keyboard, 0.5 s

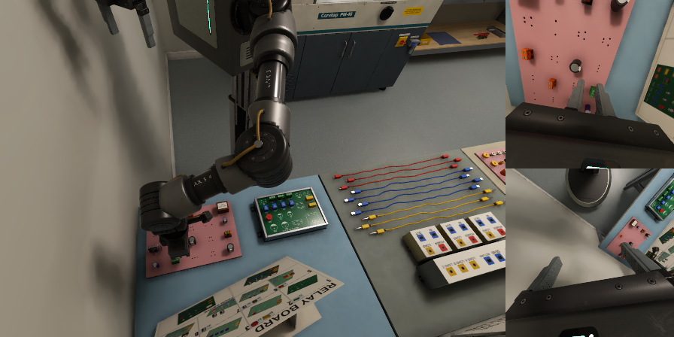R -285 300 625, 0 100 0, 88 0 -47, 110. L -169 735 249, 0 100 1, 24 1 -97, 22. Camera 813, 4 80 60, 100 -5 0

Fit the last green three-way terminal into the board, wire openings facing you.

L> a28 f13 s20
